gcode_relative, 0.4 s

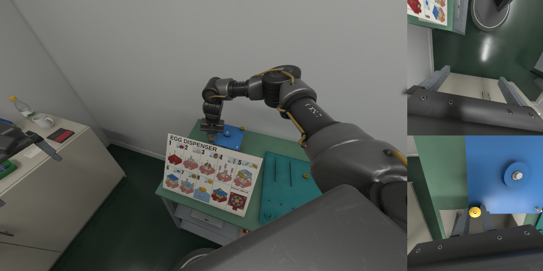R 599 -268 166, 0 1 -100, -50 -87 0, 25. L 430 281 438, 0 0 -100, -71 71 0, 110. Base. Camera 124 -30 754, 63 -26 -73, -38 -93 0

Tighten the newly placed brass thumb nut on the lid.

T1 G91 G1 X0.3 Y0.0 Z0.0 A-0.2 B-0.3 C-47.4 S16.8
